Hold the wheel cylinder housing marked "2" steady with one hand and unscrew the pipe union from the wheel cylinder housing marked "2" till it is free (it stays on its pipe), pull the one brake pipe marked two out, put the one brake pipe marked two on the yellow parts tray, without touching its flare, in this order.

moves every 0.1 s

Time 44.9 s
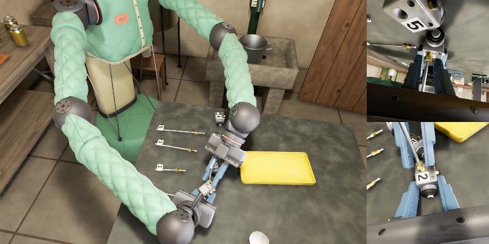C546 R522696356541554573587500451032e414664412 L523688360452567444576500435020e542658519

L498498504500512500480
L500498504500506500500
R501499503
hold
hold
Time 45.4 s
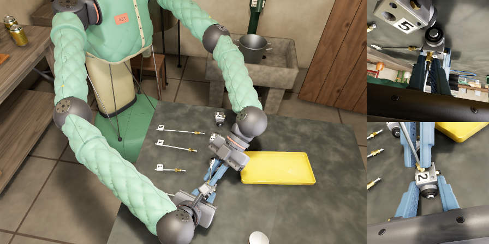C546 R522696356541554573587500451032e414664412 L522688360445567450568501426011e537657515

hold
R500499503
hold
L499497502499496499500e492498495
L500497501499490499500
L501497501500484500500
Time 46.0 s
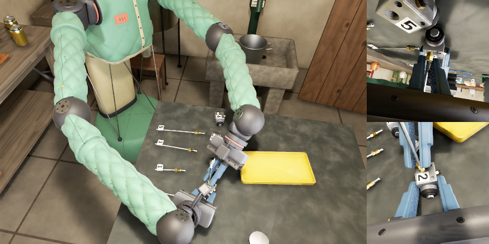C546 R522695356541554573587500451032e414664412 L522688360450567446573499432010e541657518

L501498501500480501500
L501498501500477500500
L501498501500475500500e509485506
L501498501500476501500
R500499503 L501498501500476501500
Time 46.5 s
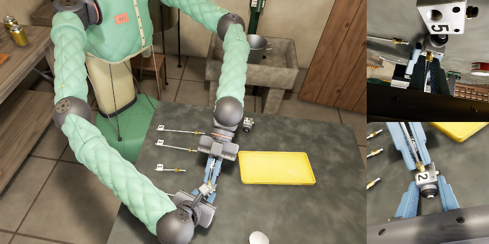C546 R522696356541554573587500451032e414664412 L523688360477566429595499469010e552649525

L501498502500477501500
L501498502500477501500
L501498502501475501500
L501498502501473501500
L501498502500468501500e471500478
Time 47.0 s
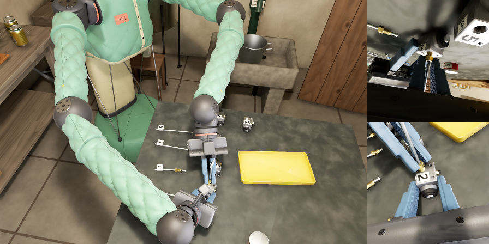C546 R522696356541554573587500451032e415664412 L524688360512567426599500515010e549635523

L501498503500462501500
L501498503500460501500
L501498503500459501500
L501498503499467501500
L500498504499475501510
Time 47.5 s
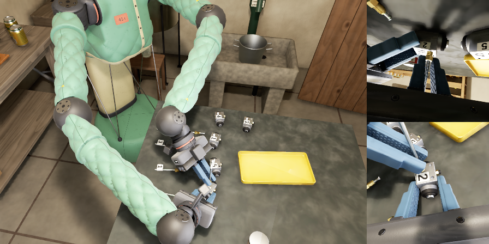C546 R522696356541554573587500451032e415664412 L525688360557566451565500576010e527635510

L500498504500485501500
R500499504
hold
R501499503
L500500502500504500500
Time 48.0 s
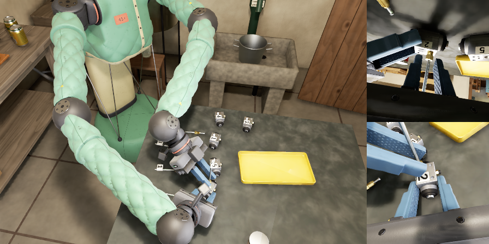C546 R522696356541554573587500451032e414664412 L525688360562567459555500584020e521636507

R500499502 L499499501500511500500e506505502
L500499500500522500500
L499498500500532501500
L499499501500539501500e542511523
L498499501500543500500e538511524
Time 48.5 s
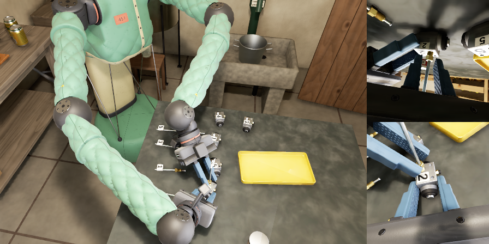C546 R522696356541554573587500451032e415664412 L524688360537567436587500550020e540634517

L497499500499540500500e526514516
L497498500499534501500
R499499502 L497497501500530501500
L498498502500528500500
L499499502499526500500
